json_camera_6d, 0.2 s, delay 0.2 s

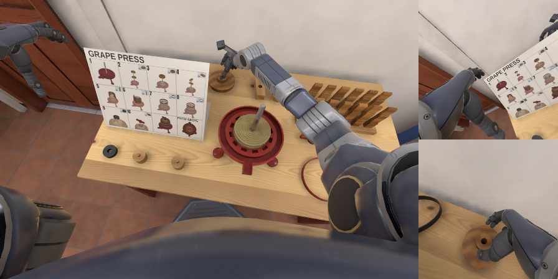R 62 -309 809, -40 32 86, 16 -90 41, 65, tips 15 7 124, 23 87 126, 6 87 125, -10 40 66, -22 39 60. L -375 -177 443, 2 26 97, -12 96 -25, 96, tips 15 28 113, 21 -122 114, 4 -122 115, -13 -122 111, -28 -117 92. Base. Head -5 65. Camera 681, 0 -42 -91
{"right": {"position": [0.062, -0.309, 0.809], "rotation": [-0.901, -0.307, -0.306, 0.164, -0.895, 0.414], "gripper": 0.065, "thumb": [0.015, 0.007, 0.124], "index": [0.023, 0.087, 0.126], "middle": [0.006, 0.087, 0.125], "ring": [-0.010, 0.040, 0.066], "little": [-0.022, 0.039, 0.060]}, "left": {"position": [-0.375, -0.177, 0.443], "rotation": [0.993, 0.106, -0.053, -0.116, 0.960, -0.254], "gripper": 0.096, "thumb": [0.015, 0.028, 0.113], "index": [0.021, -0.122, 0.114], "middle": [0.004, -0.122, 0.115], "ring": [-0.013, -0.122, 0.111], "little": [-0.028, -0.117, 0.092]}, "base": [0.000, 0.000, 0.000], "head": [-0.089, 1.135]}

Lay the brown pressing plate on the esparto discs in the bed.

{"right": {"position": [0.062, -0.296, 0.836], "rotation": [-0.901, -0.307, -0.306, 0.165, -0.895, 0.414], "gripper": 0.057, "thumb": [0.015, 0.011, 0.124], "index": [0.023, 0.083, 0.126], "middle": [0.006, 0.082, 0.125], "ring": [-0.011, 0.040, 0.066], "little": [-0.021, 0.039, 0.060]}, "left": {"position": [-0.375, -0.176, 0.444], "rotation": [0.993, 0.106, -0.053, -0.116, 0.960, -0.254], "gripper": 0.096, "thumb": [0.015, 0.028, 0.113], "index": [0.021, -0.122, 0.114], "middle": [0.004, -0.123, 0.115], "ring": [-0.013, -0.122, 0.112], "little": [-0.029, -0.119, 0.090]}, "base": [0.000, 0.000, 0.000], "head": [-0.089, 1.135]}
